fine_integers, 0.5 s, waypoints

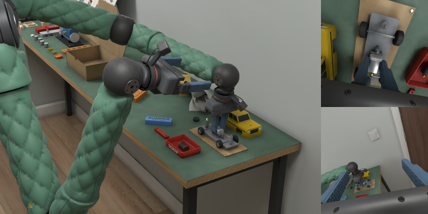R 537 -464 442, 92 33 -20, 29 -93 -21, 110. L 805 -80 52, -2 13 -99, -98 -20 0, 23. Base. Camera 71 -1605 935, 29 85 -43, 95 -32 0
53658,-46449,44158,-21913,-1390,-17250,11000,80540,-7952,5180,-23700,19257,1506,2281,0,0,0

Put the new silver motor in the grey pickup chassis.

53660,-46439,44158,-21924,-1396,-17246,11000,80574,-7936,4590,-23959,19462,995,17,-3,5,5
